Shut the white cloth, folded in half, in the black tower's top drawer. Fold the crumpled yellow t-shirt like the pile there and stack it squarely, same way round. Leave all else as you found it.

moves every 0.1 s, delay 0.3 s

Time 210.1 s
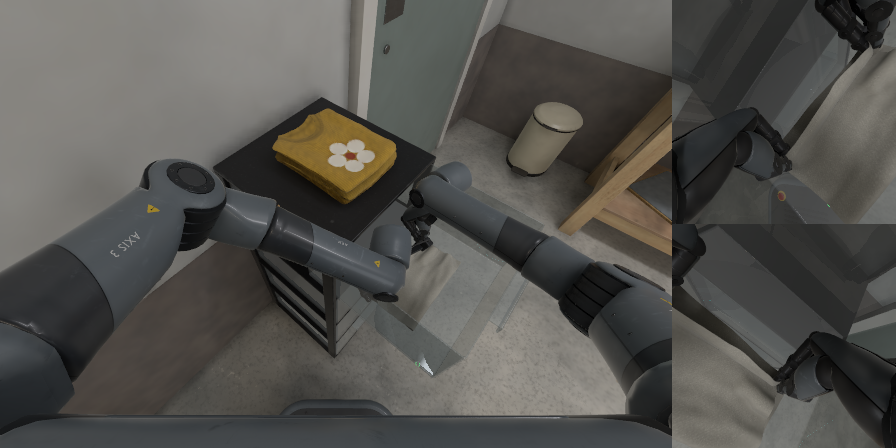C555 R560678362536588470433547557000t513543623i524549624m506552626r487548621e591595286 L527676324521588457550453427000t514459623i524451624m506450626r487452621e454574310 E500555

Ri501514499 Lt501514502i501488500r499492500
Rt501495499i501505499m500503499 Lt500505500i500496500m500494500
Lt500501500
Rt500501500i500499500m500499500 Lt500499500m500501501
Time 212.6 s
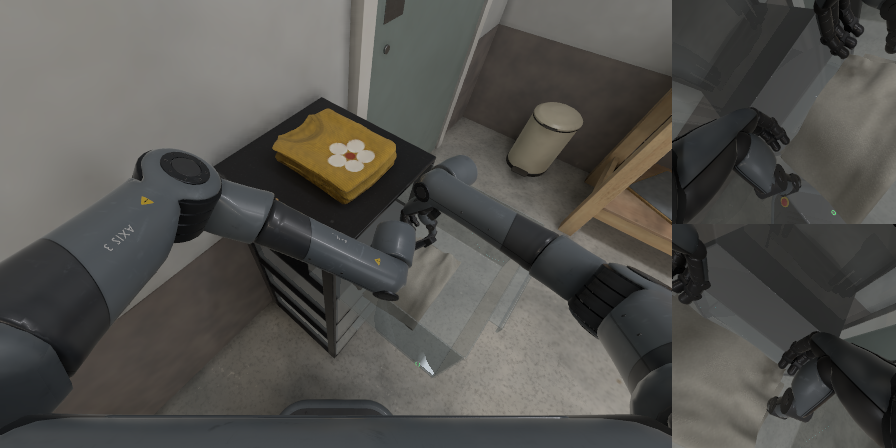C555 R558672363531591473431541559046t517516624i526578624m506578625r485579621e594594284 L527671326519591462551458425047t517485624i526422624m506422625r485422621e453570311 E500555

R500496500 L501496500
R500497500501500501500 L500497500501500501500e504494502
R500498500 Le503495501
hold
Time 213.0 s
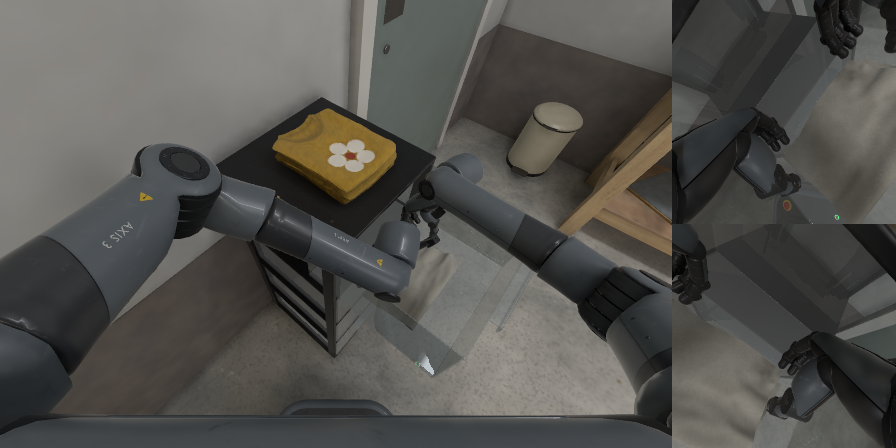C555 R558670364529592475430538560046t517516624i526578624m506578625r485579621e596594283 L527668326517592465551462423047t517485624i526422624m506422625r485422621e453569312 E500555

hold
hold
R503495498t500505500i500498500m500497500r500497500 L503495498501501500500
R506489495501500501500t500510500i499492500m500492500r501491500 L507491495
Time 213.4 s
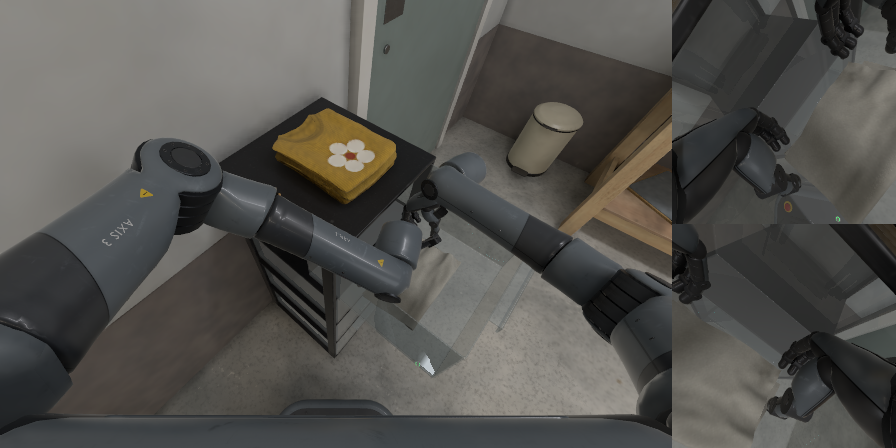C555 R558669364528593476429537560046t517516624i526578624m506578625r485579621e596594283 L527668326516593466552463423047t517485624i526422624m506422625r485422621e454568312 E500555

R510484493502500501500t500513500i499489500m500488500r501488500 L510486492502501501500
R513480491502500502500t500512500i499489500m500488500r501488500 L512482490503501501500
R514475490502500503500t500511500i499489500m500488500r501487500 L513478490504502501500
R514472489502500503500t500504500i499494500m500495500r500495500 L513474490504503501500
